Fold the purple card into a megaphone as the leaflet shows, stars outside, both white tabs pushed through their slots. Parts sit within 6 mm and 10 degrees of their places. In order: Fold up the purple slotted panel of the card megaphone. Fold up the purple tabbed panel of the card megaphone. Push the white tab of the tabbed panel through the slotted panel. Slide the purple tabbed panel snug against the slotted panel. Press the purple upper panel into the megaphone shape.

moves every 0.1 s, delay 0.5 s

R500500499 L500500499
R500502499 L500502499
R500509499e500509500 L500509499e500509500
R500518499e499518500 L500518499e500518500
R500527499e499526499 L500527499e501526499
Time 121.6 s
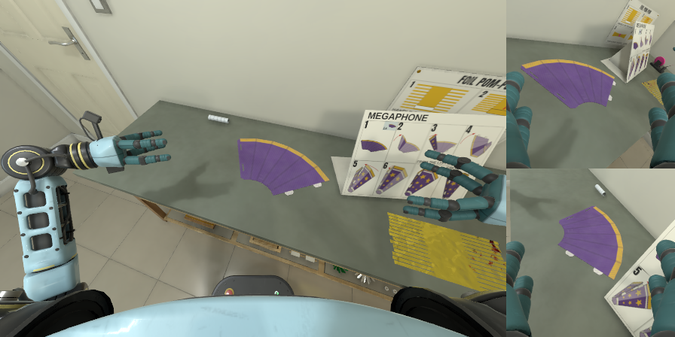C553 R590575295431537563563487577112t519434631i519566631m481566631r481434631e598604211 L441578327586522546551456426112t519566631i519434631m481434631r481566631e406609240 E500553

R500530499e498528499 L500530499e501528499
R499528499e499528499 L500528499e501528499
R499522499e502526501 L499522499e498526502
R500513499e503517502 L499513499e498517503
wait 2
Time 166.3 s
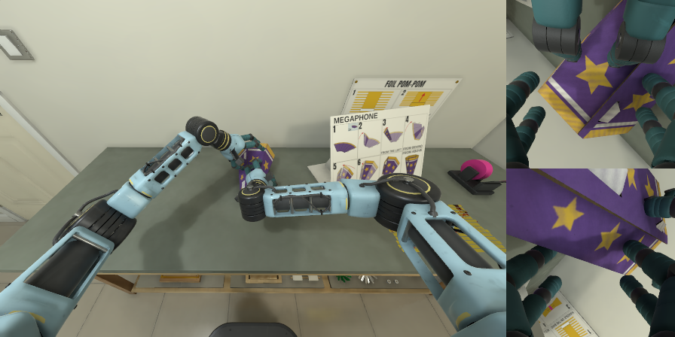C544 R510609358514540590438433540056t518463631i519536632m481537631r481463631e576570296 L498599371556571542431568476090t518553631i519447631m481447631r481553631e422584290 E500543

hold
L503501499
L503501499
Rt500502500 L503502499
L503502499t501499501
hold
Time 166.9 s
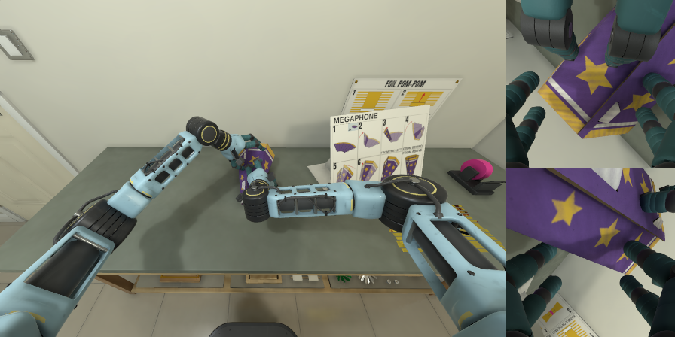C544 R510608358511540591439431538057t518463631i519537631m481537631r481463631e577570296 L499599371556572542431568476090t519553631i519447631m481447631r481553631e423584290 E500543

hold
Rt501503500
Lt501498500
hold
L502501499
R501498498 L498499499501499498500
R504495497501499501500 L493497499502498496500
R511492500502499503500 L485500505504497492500
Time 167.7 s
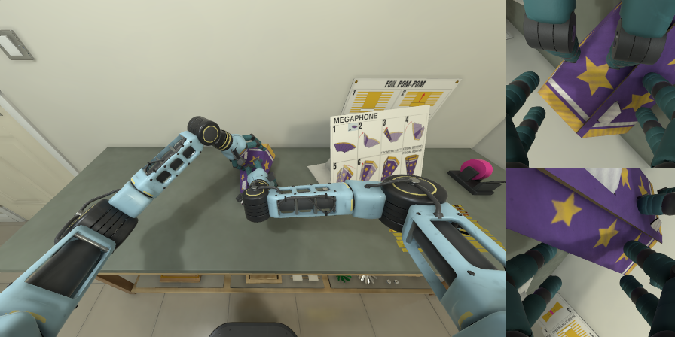C544 R510608358512540591439431538057t519463631i519537631m481537631r481463631e577570296 L499599371556572542430568476090t519553631i519447631m481447631r481553631e423584291 E500543

R518490505504498504500 L478505512506496488500
R523491511505497505500t500499500 L474511520508495484500t499501500
R525494515506496505500t500498500 L473516524509494482500
R524497517506496505500 L474518525510494481500
R521499517505496505500 L477518523509494483500
R514499511 L484513515507495488500
R507499505
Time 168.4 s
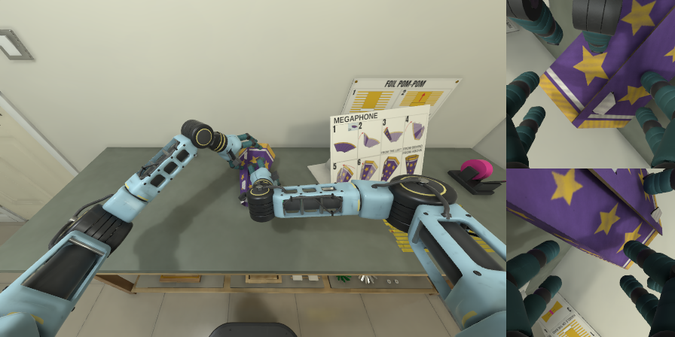C544 R513606358509539592440428536055t519465631i519537631m481537631r481463631e581569295 L495599372559566546436573477088t519552631i519447631m481447631r481553631e420586288 E500543

hold
hold
R500499499501500500500 L500500499500500500500
hold
hold
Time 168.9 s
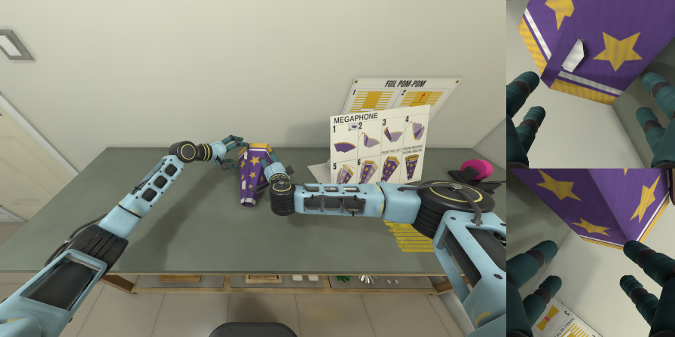C544 R522605365502532595444422528057t519464631i519537631m481537631r481463631e592569290 L485606382569544557458589482089t518553631i519447631m481447631r481553631e417595281 E500543

hold
hold
hold
L501498498
hold
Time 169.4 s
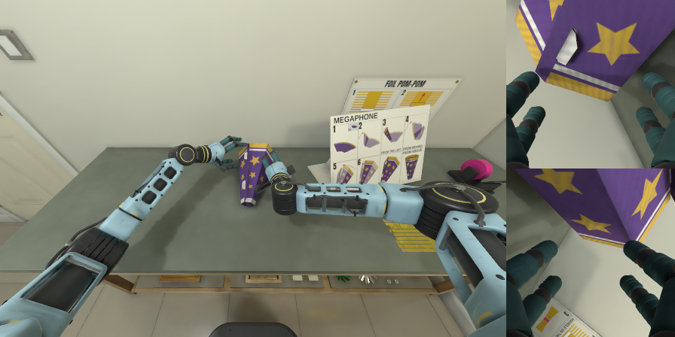C544 R522605365501532595444422527057t519464631i519537631m481537631r481463631e592569290 L485606383569542559460590483089t518553631i519447631m481447631r481553631e417595281 E500543

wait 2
R500501501 L502499499e500497502
R499502502 L504499500
R498503503 L505498500
R498503502 L506498499
R498504502 L506497499
R498504501e496500502 L506498498
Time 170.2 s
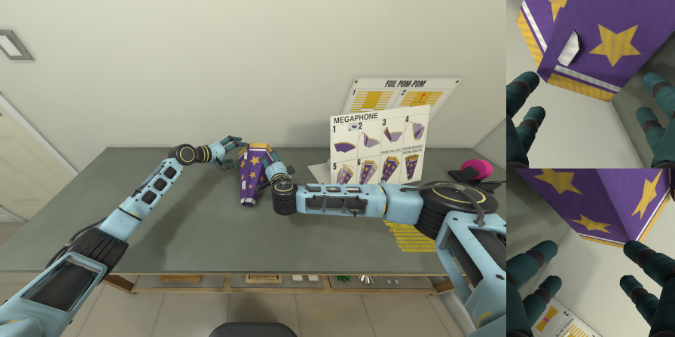C544 R522605365501531595444422527057t519464631i519537631m481537631r481463631e592569290 L485606383569542559460590483089t518553631i519447631m481447631r481553631e417595281 E500543

R497504501e497499502 L505498499
R497504500
L503499499
hold
Lt501497500
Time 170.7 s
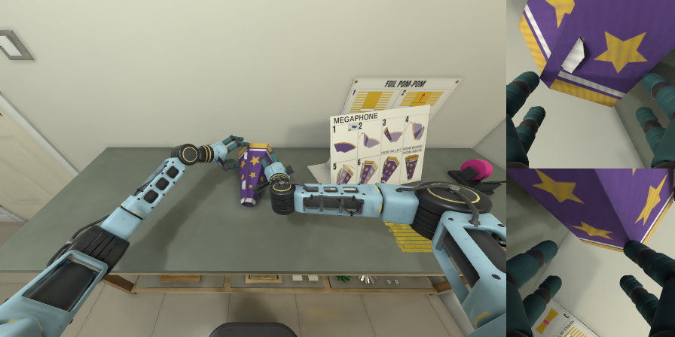C544 R521606367501531595444422527057t519464631i519537631m481537631r481463631e591570290 L487606383569542559460590483090t518553631i519447631m481447631r481553631e418595282 E500543

R499502500i500497501 Lt501496500
Ri500496501
Lt502495501
hold
R499504501i500495500 L503499499
R498505501 L505499498t501495501
R497506501i500494500 L507498498
R497507501 L508499498t501494502
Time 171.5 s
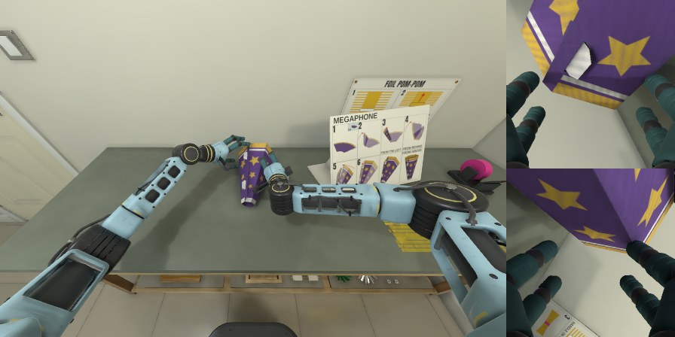C544 R521607367501531595445421526059t519464631i519539631m481537631r481463631e590569291 L488606383569542559459590484091t518555630i519447631m481447631r481553631e418595282 E500543

R497508501 L509499498t502492502
Ri500492500
Ri500490500 Lt502490502
Ri500487500 Lt502489502
R499505500i500486500
Ri500485500 L506499499t503489502
Ri500484500 Lt503488502
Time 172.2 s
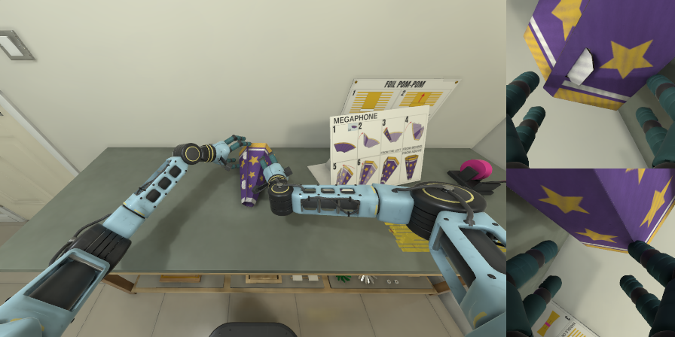C544 R521607368501530595445420526061t519464631i519541631m481537631r481463631e590570292 L489605383569543559458589484093t518557630i519447631m481447631r481553631e419594283 E500543

Ri500483500
Ri500481499 Lt502488501
Ri500480499
Ri500480499 Lt502488501
Ri500479499
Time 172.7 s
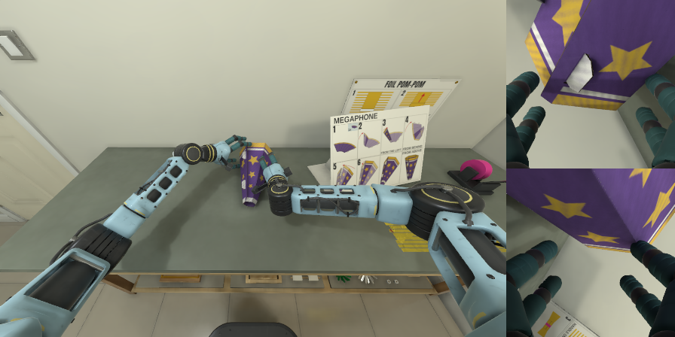C544 R520608368501530595446420526063t519464631i519543631m481537631r481463631e590570291 L489605383569543559458589484092t518556631i519447631m481447631r481553631e419594283 E500543

Ri500478498
R499505500i500477498 L504499498500500498500t501489501
R499502499i500477498 L501498497503500497500
R499498499497500496500i500476497 L497498495506500497500
R499494498496500494500i500476497 L493498494508499496500t501490501
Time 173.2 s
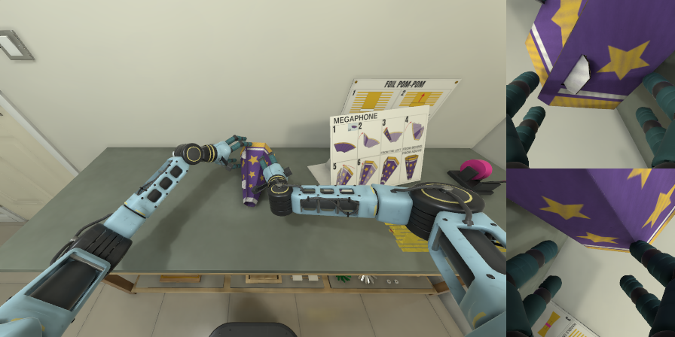C544 R520608368501530595446420525062t519464631i519542631m481537631r481463631e590570291 L490605383569543559458589484090t519553631i519447631m481447631r481553631e419594283 E500543

R498490499495500492500 L491497494507499497500t501492501
R495486503493500486500 L491495494t500496501
R491483508490500480500e478478513 L492493495502500499500t499504500
R487484511489501477500i500490498e470477515 L491492495t499509499
R484484511489501479500i500509501e467478514 L488493496
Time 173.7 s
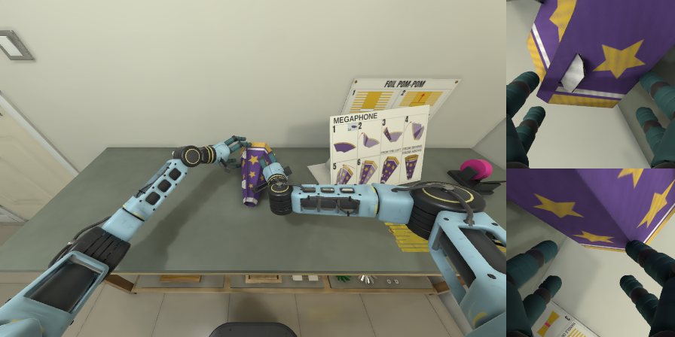C544 R520606368501531595445420526057t519464631i519537631m481537631r481463631e590570291 L489605382569539560459591488086t519549631i519447631m481447631r481553631e418596281 E500543

R485486510491501483500i500516502 L485493496t499505499
R487489509493500487500i500516502 L485495497
R492493506496500492500 L490497498
Ri500505500 Lt500501500
hold
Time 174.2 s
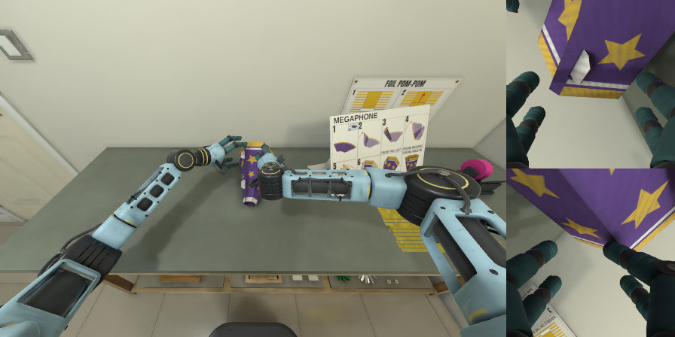C544 R517601370509540591429439535039t519464631i519519629m481537631r481463631e584563294 L485603380570534563461592493086t519549632i519447631m481447631r481553631e414597277 E500543

hold
Ri500501500
hold
hold
R502495498
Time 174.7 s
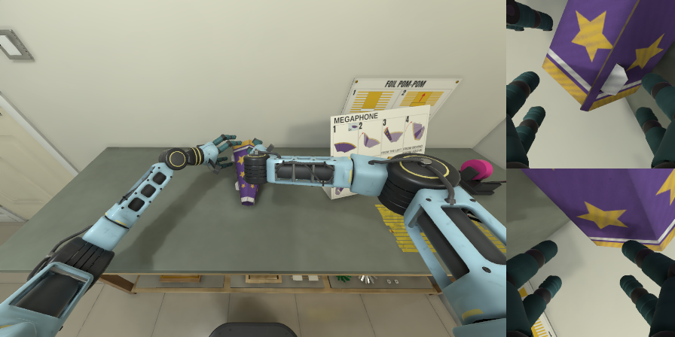C544 R513598373516546587421453539056t519464631i519536631m481537631r481463631e574559298 L480601379570534563462592493089t518553631i519447631m481447631r481553631e411597276 E500543

R503490498 L502499499500500499500
R504488498 L503499498500500497500
R503490499 L505499498499500495500
L506500498499500494500
L507500498499500493500
L507500498499500493500
R501499499 L507500498499500493500
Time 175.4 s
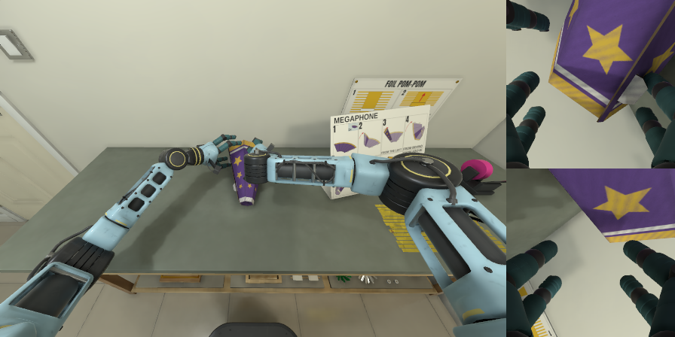C544 R513597373516546587421453539057t519464631i519536631m481537631r481463631e575558298 L480601379570534563462592493090t518553631i519447631m481447631r481553631e411597276 E500543

L506500498499500495500
L503500498500500497500
hold
hold
hold
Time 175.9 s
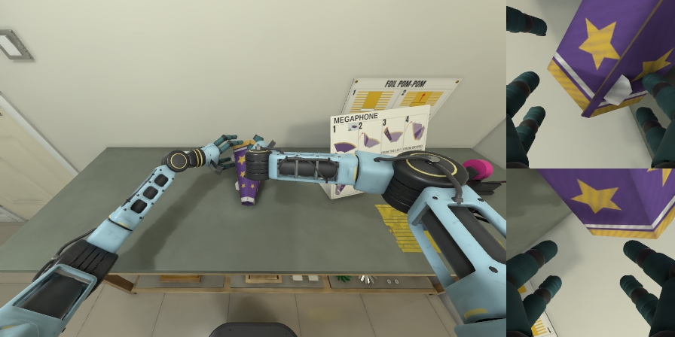C544 R514594373516546587421453539057t519464631i519536631m481537631r481463631e576557298 L482601379573529562469595492090t518553631i519447631m481447631r481553631e413599275 E500543

L501499499
hold
hold
R499503500
R498509501
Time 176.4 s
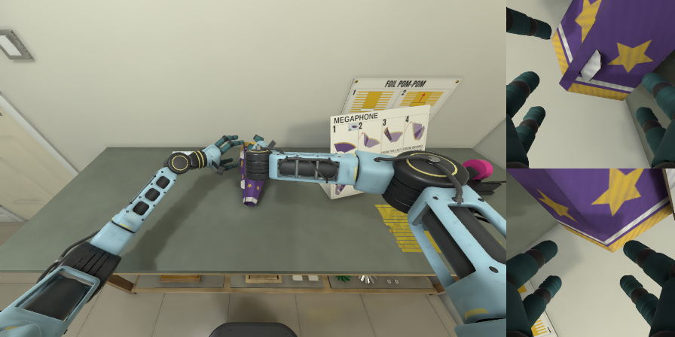C544 R514594373516546587421453539057t519464631i519536631m481537631r481463631e576557298 L484601379574526562474596491090t518553631i519447631m481447631r481553631e414600275 E500543

R498514502 L500499499
R498516501
R500514500
R503511498
R506508498
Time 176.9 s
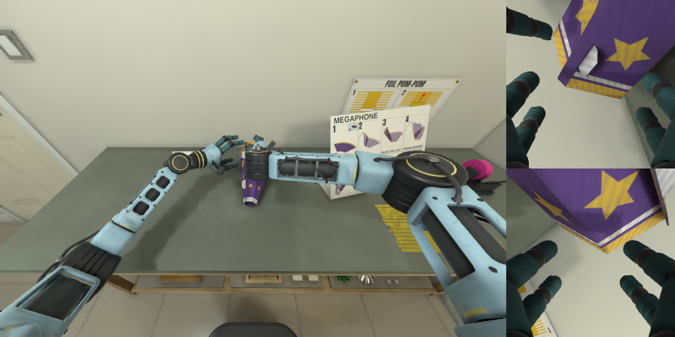C544 R514595373516546587421453539057t519464631i519536631m481537631r481463631e576557298 L484601379574526562474596491090t518553631i519447631m481447631r481553631e414600275 E500543

R507508498
R506508499i500495500
R506507499i500492500
R505507499i500489500
R505506500i500486500
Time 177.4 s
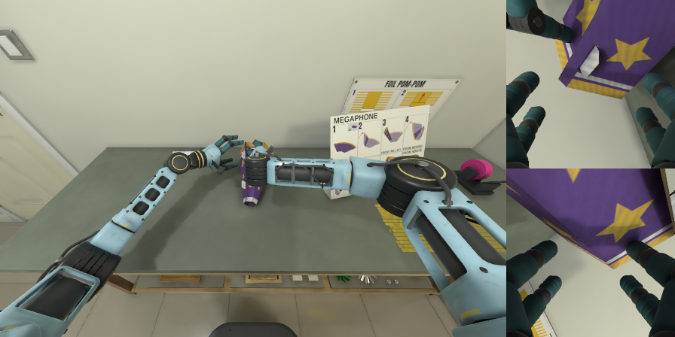C544 R513600374516545588421452539060t519464631i519540631m481537631r481463631e574560298 L484601379574526562474596491090t518553631i519447631m481447631r481553631e414600275 E500543

R504505500i500483500
Ri500480500
Ri500478500
Ri500476500
Ri500474499
